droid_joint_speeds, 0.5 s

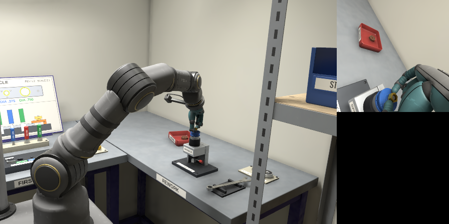R joints 50 37 75 90 -41 46 6, 563 79 140, -2 -2 -100, 91 41 -2, 8, tips 14 24 90, 15 53 90, 6 38 53. Torso joints 527. Base. Camera -156 -685 466, 60 77 -24, 80 -60 4

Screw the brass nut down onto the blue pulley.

[-0.43, 0.65, 0.23, -0.87, 0.11, 0.96, -1.55, 0.97, -0.001, 0.005, 0.001, -0.001, -0.003, 0.002, 0.000, -0.001, 0.018, 0.000, 0.000, 0.000, 0.000]
